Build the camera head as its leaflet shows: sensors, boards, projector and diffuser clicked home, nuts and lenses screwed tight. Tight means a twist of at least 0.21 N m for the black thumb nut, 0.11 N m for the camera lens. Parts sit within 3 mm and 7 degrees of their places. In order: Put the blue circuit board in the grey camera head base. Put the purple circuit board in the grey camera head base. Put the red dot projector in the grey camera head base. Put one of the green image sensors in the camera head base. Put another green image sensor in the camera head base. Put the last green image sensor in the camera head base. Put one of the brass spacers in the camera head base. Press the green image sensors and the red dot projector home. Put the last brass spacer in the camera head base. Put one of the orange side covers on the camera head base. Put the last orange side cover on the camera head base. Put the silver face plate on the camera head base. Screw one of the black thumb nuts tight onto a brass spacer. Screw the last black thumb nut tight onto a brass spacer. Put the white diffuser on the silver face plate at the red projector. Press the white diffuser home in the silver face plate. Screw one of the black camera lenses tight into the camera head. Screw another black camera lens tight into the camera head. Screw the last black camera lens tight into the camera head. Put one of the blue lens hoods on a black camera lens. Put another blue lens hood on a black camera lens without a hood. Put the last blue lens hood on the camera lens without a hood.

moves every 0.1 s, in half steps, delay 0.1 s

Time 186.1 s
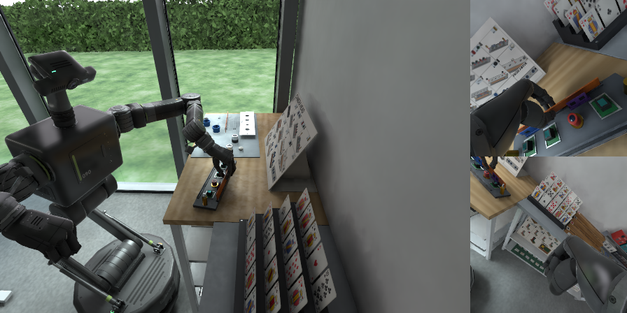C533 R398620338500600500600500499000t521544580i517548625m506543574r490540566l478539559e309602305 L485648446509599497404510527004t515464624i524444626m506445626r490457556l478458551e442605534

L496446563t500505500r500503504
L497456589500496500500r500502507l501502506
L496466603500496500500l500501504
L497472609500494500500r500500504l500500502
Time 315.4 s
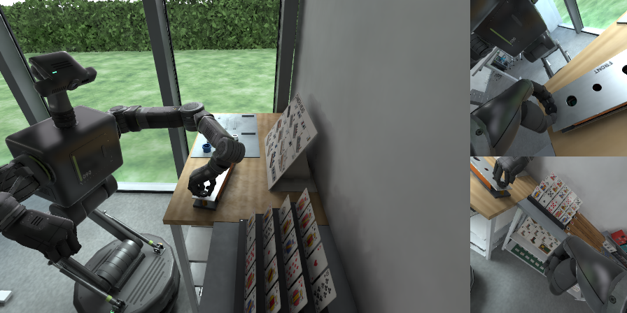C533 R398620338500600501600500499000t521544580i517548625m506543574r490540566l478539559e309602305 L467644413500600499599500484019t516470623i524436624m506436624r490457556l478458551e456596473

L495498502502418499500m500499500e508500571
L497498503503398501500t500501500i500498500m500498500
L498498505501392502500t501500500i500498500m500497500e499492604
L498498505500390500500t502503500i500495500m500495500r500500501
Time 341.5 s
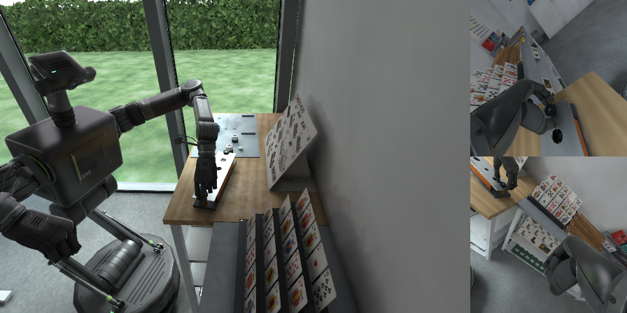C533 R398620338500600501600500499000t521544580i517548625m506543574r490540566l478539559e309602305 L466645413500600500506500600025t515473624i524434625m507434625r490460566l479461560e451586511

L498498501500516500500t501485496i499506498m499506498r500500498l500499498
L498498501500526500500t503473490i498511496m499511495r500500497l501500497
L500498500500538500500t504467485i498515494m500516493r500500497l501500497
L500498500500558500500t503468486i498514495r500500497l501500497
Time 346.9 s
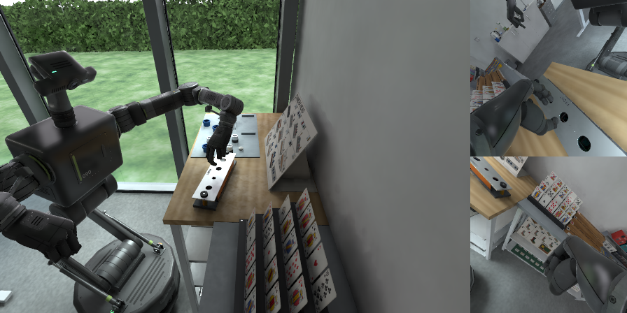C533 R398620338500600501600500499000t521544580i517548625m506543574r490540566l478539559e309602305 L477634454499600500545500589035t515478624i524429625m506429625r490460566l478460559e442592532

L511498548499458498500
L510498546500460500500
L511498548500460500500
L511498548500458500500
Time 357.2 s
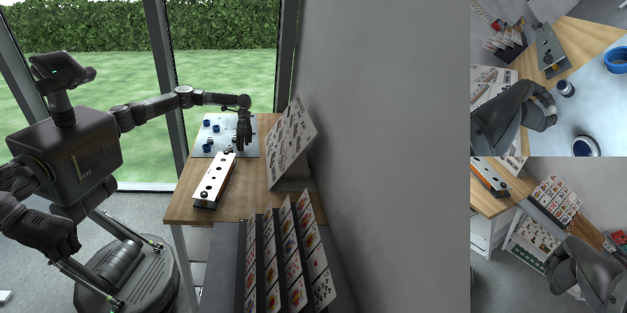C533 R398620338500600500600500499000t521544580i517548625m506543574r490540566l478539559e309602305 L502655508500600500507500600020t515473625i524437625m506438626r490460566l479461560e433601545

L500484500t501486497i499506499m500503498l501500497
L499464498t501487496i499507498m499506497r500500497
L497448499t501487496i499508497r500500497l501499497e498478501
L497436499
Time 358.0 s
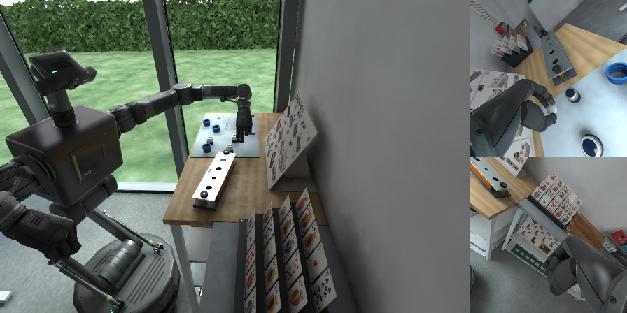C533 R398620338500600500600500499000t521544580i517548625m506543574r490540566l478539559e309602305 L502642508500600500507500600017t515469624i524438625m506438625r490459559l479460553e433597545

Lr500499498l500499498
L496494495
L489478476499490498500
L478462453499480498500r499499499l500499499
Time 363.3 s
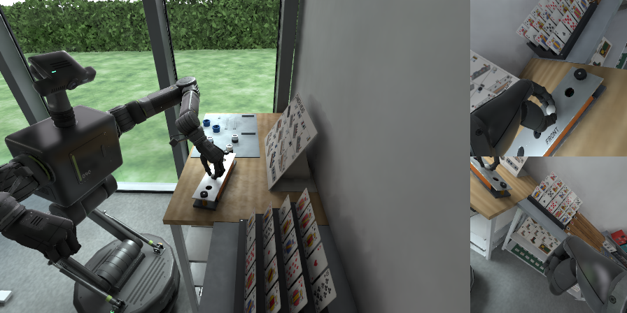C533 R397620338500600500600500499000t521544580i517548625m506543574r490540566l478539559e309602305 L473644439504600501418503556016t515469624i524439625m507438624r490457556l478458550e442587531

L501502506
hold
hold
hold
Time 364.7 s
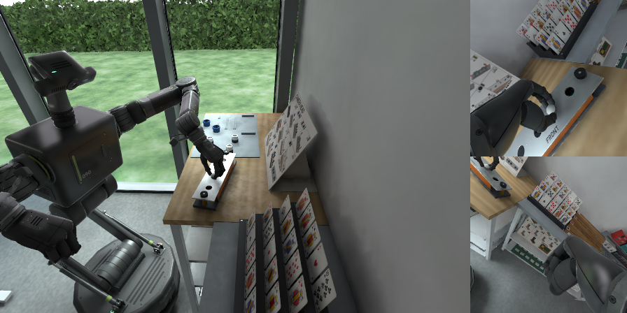C533 R398620338500600501600500499000t521544580i517548625m506543574r490540566l478539559e309602305 L473644439504600501418503556016t515469624i524438625m506438624r490457556l478458550e442587532

L498502501
L499502498
hold
L502500499
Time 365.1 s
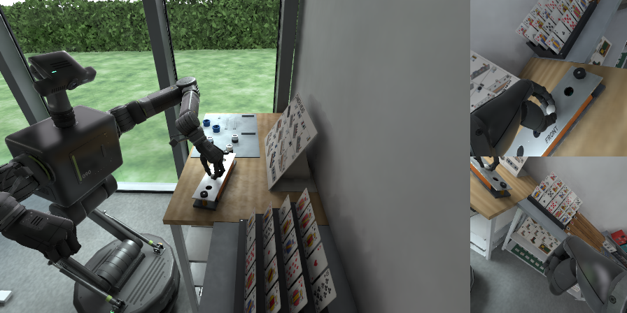C533 R398620338500600500600500499000t521544580i517548625m506543574r490540566l478539559e309602305 L473644439504600501417502556016t515469624i524438625m506438624r490457556l478458550e442587531

hold
hold
hold
L501500502
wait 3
Lt501490498i499506498m500504499
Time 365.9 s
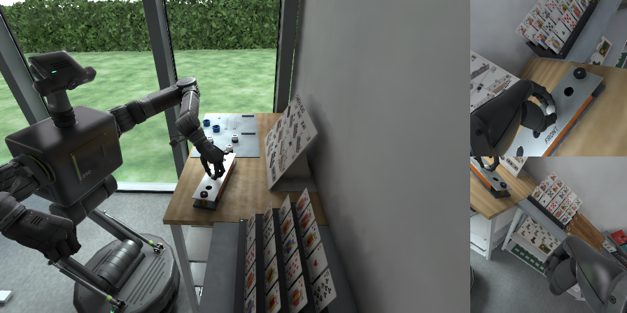C533 R398620338500600500600500499000t521544580i517548625m506543574r490540566l478539559e309602305 L473644439504600501417502556016t515469624i524439625m506438624r490457556l478458550e442587531

Lt500499500i500501500m500501500
Lt500501500i500499500m500499500
L498498501t500501500i500498500m500498500
Lt500501500i500497500m500497500
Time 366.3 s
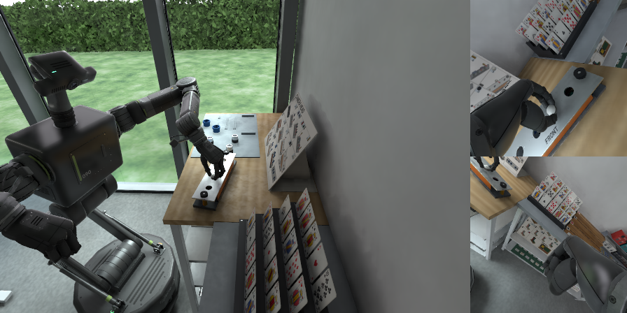C533 R398620338500600500600500499000t521544580i517548625m506543574r490540566l478539559e309602305 L473644439504600501417502556019t515472624i524438625m506437625r490457556l478458550e442587531

Lt500502500i500497500m500497500
Lt500505500i500494500m500495500r500502503l500501503
Lt500504500r500503504
Li500496500r500502507l501502506
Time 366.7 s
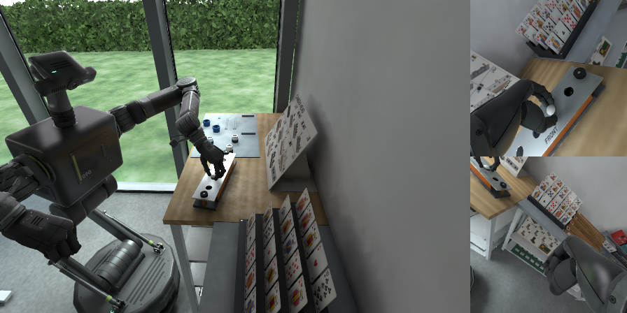C533 R398620338500600500600500499000t521544580i517548625m506543574r490540566l478539559e309602305 L473644439504600501417503556028t515475624i524432625m506432625r490458558l478459552e442587531

Lm500498500l501501503
Lr500500504
Ll500500502
L499490503r500500502
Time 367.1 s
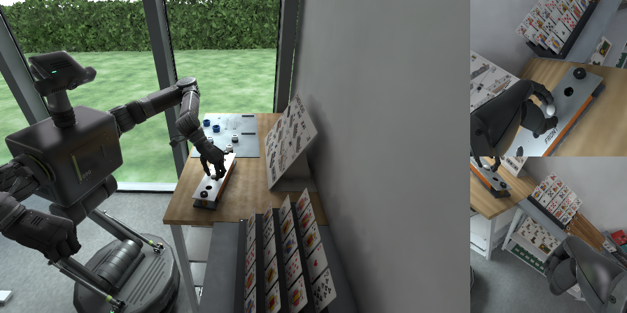C533 R398620338500600500600500499000t521544580i517548625m506543574r490540566l478539559e309602305 L473644439504600501417503556032t515476624i524430625m506430625r490460564l478460556e442587531

L499474503
L511468495l500500502
L529478482e512482477
L535494480l501500501
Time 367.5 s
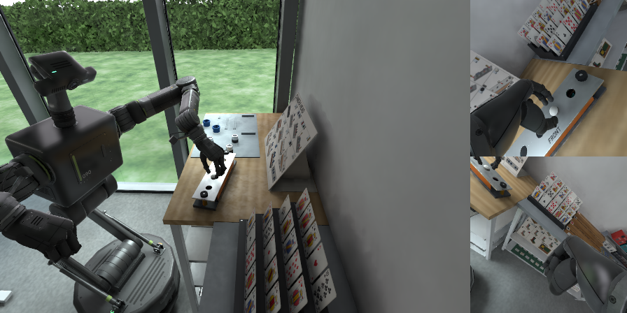C533 R398620338500600500600500499000t521544580i517548625m506543574r490540566l478539559e309602305 L474640438504600501417503556032t515476624i524430625m506429625r490460566l478461559e443585530

L520506486
L505512498
L499510503
L499508503
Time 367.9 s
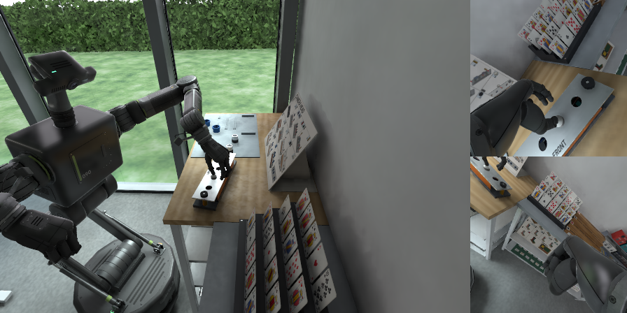C533 R398620338500600500600500499000t521544580i517548625m506543574r490540566l478539559e309602305 L478641436504600501418502557032t515477624i524430625m506429625r490460566l479461559e444585528

hold
L501508502t501501500
hold
hold
Lt501500501
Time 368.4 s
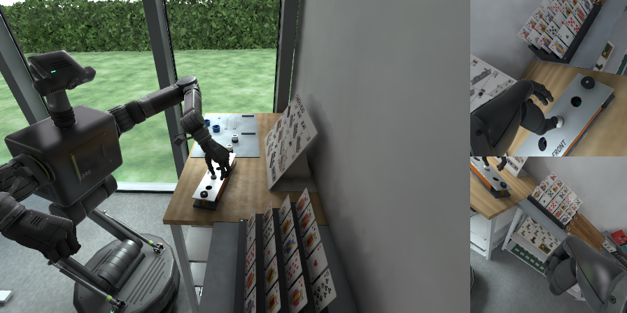C533 R397620338500600500600500499000t521544580i517548625m506543574r490540566l478539559e309602305 L478641436504600501418502557032t514476624i524430625m506429625r490460566l479461559e444585527

hold
hold
L499512503
hold
L499514503t502501500
hold
hold
Lt502501501
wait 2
L502488510500496500500t503509501i500493500m501494500
L503466521500492500500t503511500m501493500
L509460549499480498500
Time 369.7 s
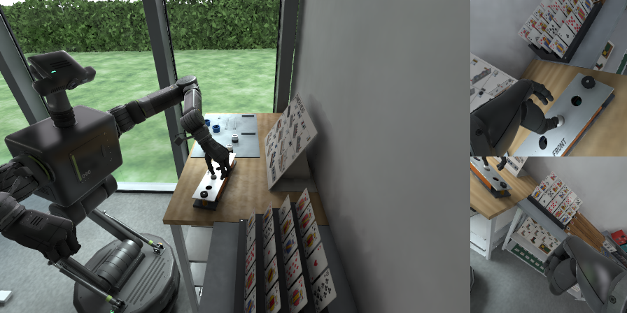C533 R398620338500600501600500499000t521544580i517548625m506543574r490540566l478539559e309602305 L479639437503600501416502554044t517483625i524424625m507425625r490460566l479461559e443585528

L511472578500470500500t499502499e465494549
L515484596498464501500t498498500
L514488599498462501500
L516490598500462500500
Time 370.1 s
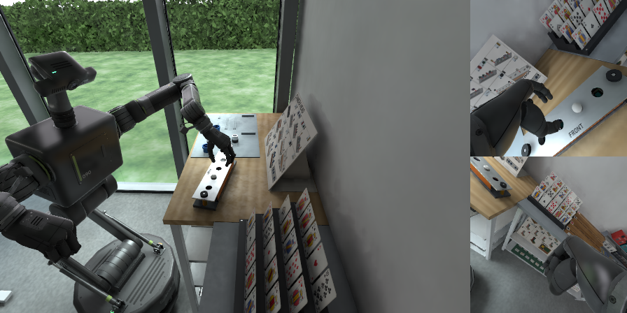C533 R398620338500600501600500499000t521544580i517548625m506543574r490540566l478539559e309602305 L482635454502600501406502534047t515484624i524423625m507423625r490460566l479461559e436585539

L518490597500462500500
L517492595501462502500
L515492596501462502500e462514537
L515494596501462502500e461510535
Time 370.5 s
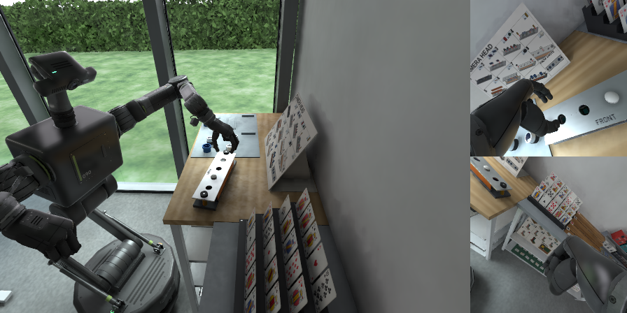C533 R398620338500600500600500499000t521544580i517548625m506543574r490540566l478539559e309602305 L485633473501600501400501508046t515484625i524423625m507422625r490460566l479461559e428589548

L515496596500460500500
L517500595500462500500
L516504594500462500500
L517508595501462502500
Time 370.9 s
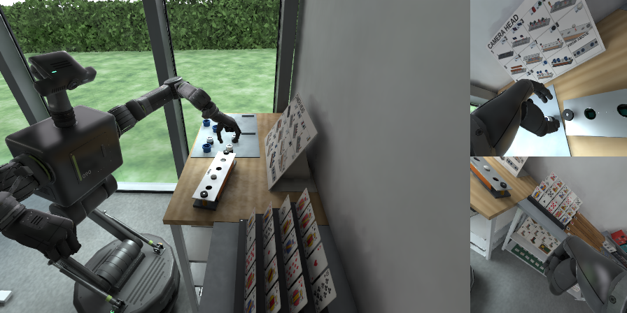C533 R398620338500600500600500499000t521544580i517548625m506543574r490540566l478539559e309602305 L489633492501600501402501482046t515484625i524423625m507422625r490460566l479461559e421593554

L515510596501462502500
L518514597500462500500
L517516595500462500500
L517518595500462500500
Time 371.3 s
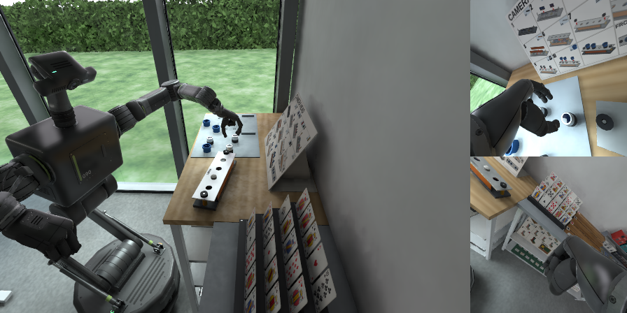C533 R398620338500600500600500499000t521544580i517548625m506543574r490540566l478539559e309602305 L492636512500600500410500456046t515484625i524423625m507422625r490460566l479461559e416597558

L515520592500462500500
L513524582500466500500
L510526566500474500500
L507518539502484499500
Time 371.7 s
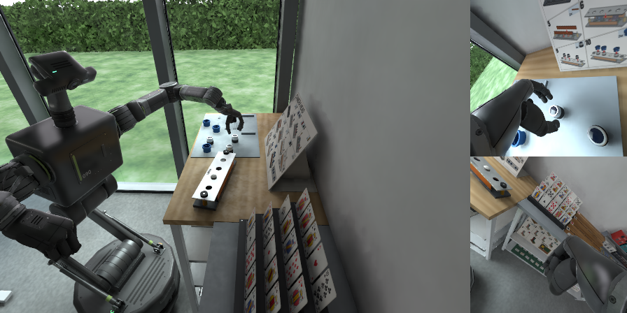C533 R398620338500600500600500499000t521544580i517548625m506543574r490540566l478539559e309602305 L495641528500600500422499437046t515484625i524423625m507422625r490460566l479461559e412600560

hold
hold
hold
hold
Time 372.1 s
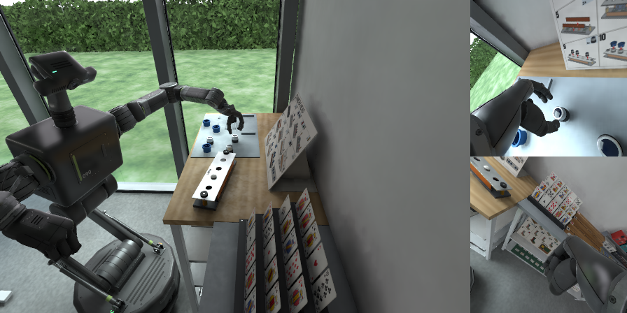C533 R398620338500600500600500499000t521544580i517548625m506543574r490540566l478539559e309602305 L496642530500600500424500435046t515484625i524423625m507422625r490460566l479461559e412600560

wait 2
L501498497
hold
L499498498
L499498498
hold
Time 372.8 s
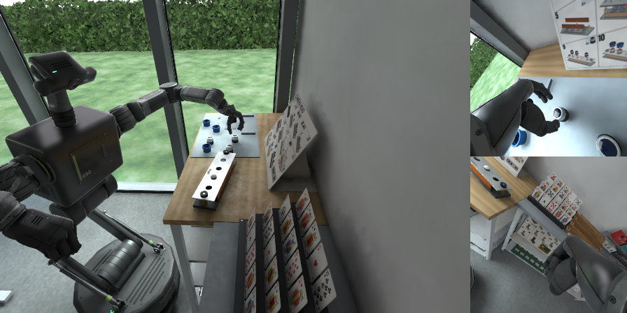C533 R398620338500600500600500499000t521544580i517548625m506543574r490540566l478539559e309602305 L496642530500600500424500435046t515484625i524423625m507422625r490460566l479461559e413600560

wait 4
L496520500
L493540499
L494546501
L497534499
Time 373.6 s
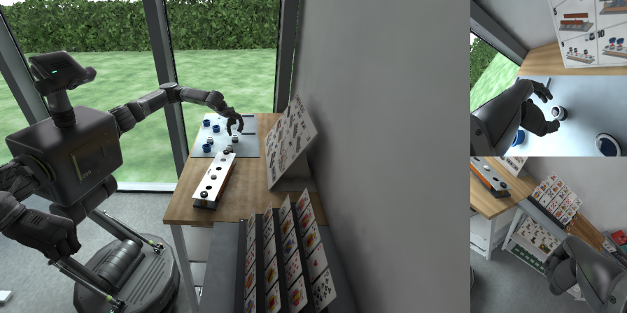C533 R398620338500600500600500499000t521544580i517548625m506543574r490540566l478539559e309602305 L495647530500600501424500435046t515484625i524423625m507422625r490460566l479461559e412601560

L499518498
hold
hold
hold
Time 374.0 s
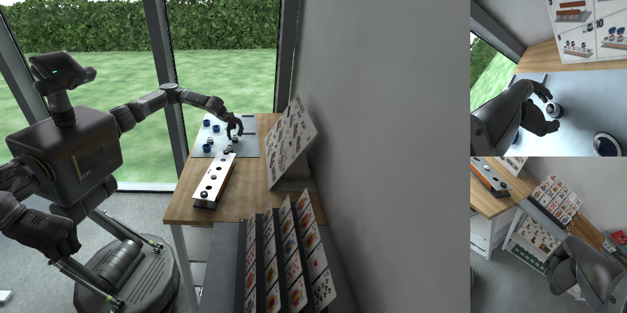C533 R398620338500600500600500499000t521544580i517548625m506543574r490540566l478539559e309602305 L495650530500600501424500435046t515484625i524423625m507422625r490460566l479461559e412602560

Lt500495500i500505500m500504500
hold
Lt500495500i500505500m500504500
Lt500496500i500505500m500504500
Lt500496500i500505500m500504500
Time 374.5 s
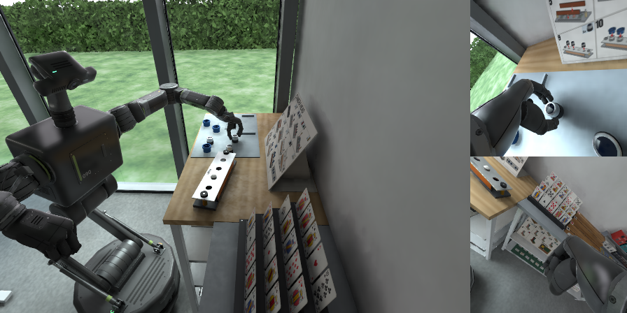C533 R398620338500600500600500499000t521544580i517548625m506543574r490540566l478539559e309602305 L495650530500600500424500435035t515478625i524429625m507428625r490460566l479461559e412602560

Lt500495500i500505500m500504500
Lt500495500i500505500m500504500
L500500500t500498500i499500500m500504500
Lt500500499m500504501
Lt500497499i499502499m499500500
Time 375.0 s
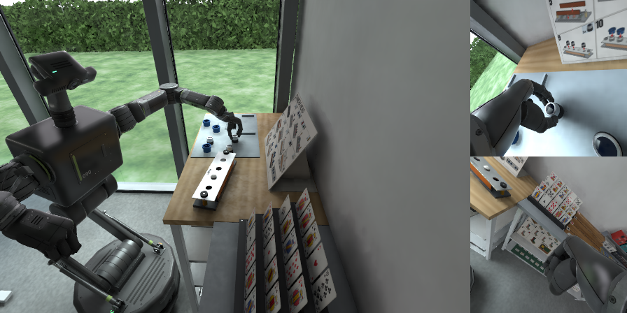C533 R398620338500600500600500499000t521544580i517548625m506543574r490540566l478539559e309602305 L495650530500600500424500435028t515475625i524432626m507433625r490460566l479461559e412602560

Lt500488498i500507499m499502499r500500499l500500499
Lt501482496i499509498m500505497r500500497l500500497
Li499509498m500506498
Lt502484496i499510498m500507498r500500497l501500497
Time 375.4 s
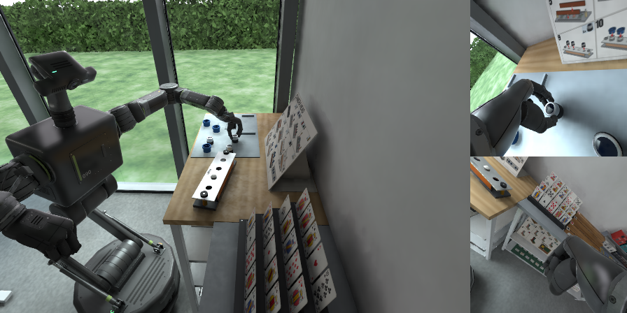C533 R398620338500600500600500499000t521544580i517548625m506543574r490540566l478539559e309602305 L495650530500600500424500435025t515473624i524433626m506433625r490460564l479460557e412602560

L500496500r500500497
L500492500t502483495i498510497m500507497l501499498
L500474500i498510497r500500497l500499498
L499456498t502482495l500500498
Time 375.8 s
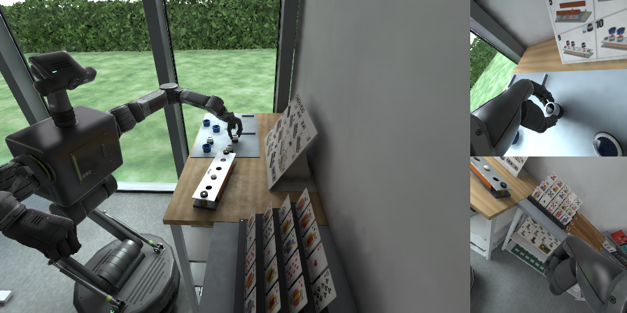C533 R398620338500600500600500499000t521544580i517548625m506543574r490540566l478539559e309602305 L495650530500600500424500435025t515473624i524433626m506434625r490460561l479460554e412601560

L499440498r500499497l500500498
L499438498t502481494i498511497m500507497l500499498
L500456500t503480494m500508497r500499498
Lt503478493i498512496m499509497r500499499l500499499
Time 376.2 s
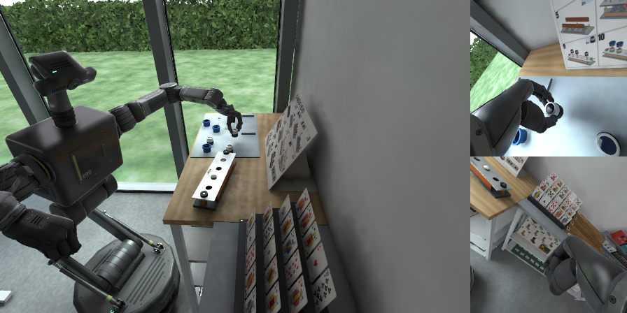C533 R398620338500600500600500499000t521544580i517548625m506543574r490540566l478539559e309602305 L495639530500600500424500435024t515473624i524433626m506434625r490459557l478459552e412600560

L500496500
Lr500499499
Lm500509497r499499499
L497494484
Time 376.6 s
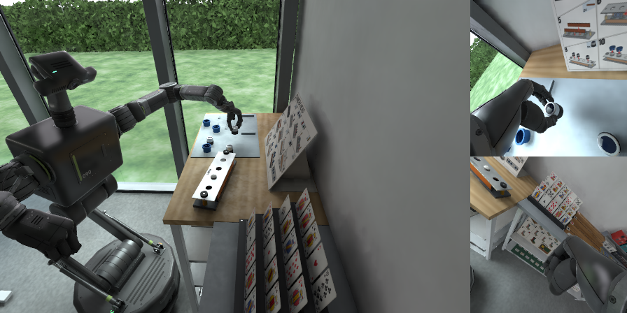C533 R398620338500600500600500499000t521544580i517548625m506543574r490540566l478539559e309602305 L495638530500600500424500435024t515473624i524433625m505434625r490458556l478458551e412600560

L491484456
L485474428497500499500
L481468410
L478466403
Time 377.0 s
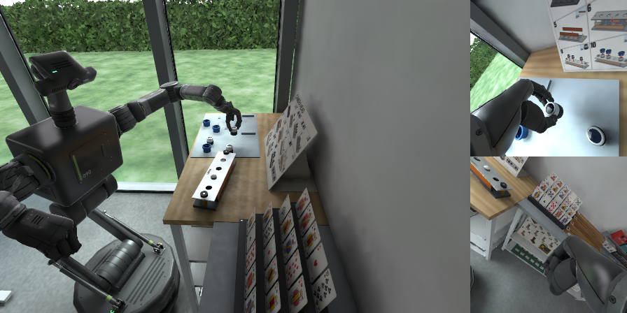C533 R398620338500600500600500499000t521544580i517548625m506543574r490540566l478539559e309602305 L493635520500600499424500435024t515473624i524433625m506434625r489458556l478458551e417597557

L478466398
L479470400e551466457
L480478397e555462451
L479488400e552466450
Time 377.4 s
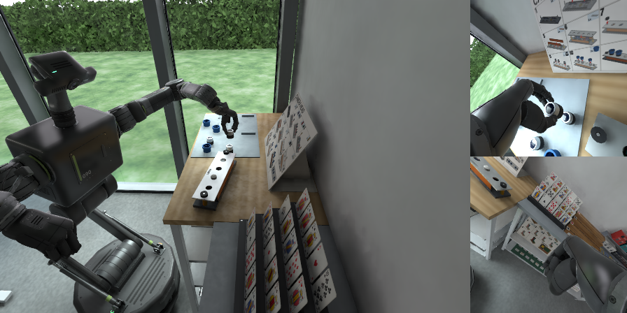C533 R398620338500600500600500499000t521544580i517548625m506543574r490540566l478539559e309602305 L488629500501600499424500435024t515473624i524433625m506434625r489458556l478458551e428591548

L478498398497500499500e553472443
L478506398e553478438
L477512396e553476432
L482524416e541476440
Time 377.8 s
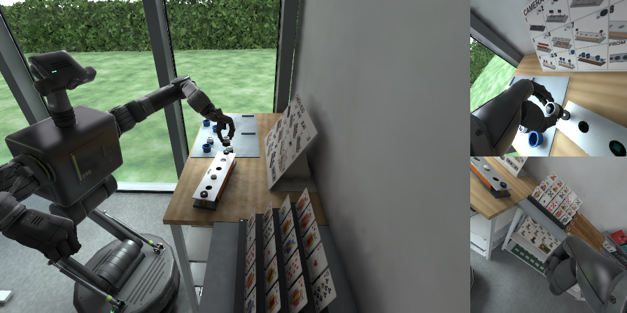C533 R398620338500600500600500499000t521544580i517548625m506543574r490540566l478539559e309602305 L484629479501600499424500434024t515473624i524433625m506434625r489458556l478458551e439586536

L488538450e524488465
L494538481e509498487
L498522496
hold
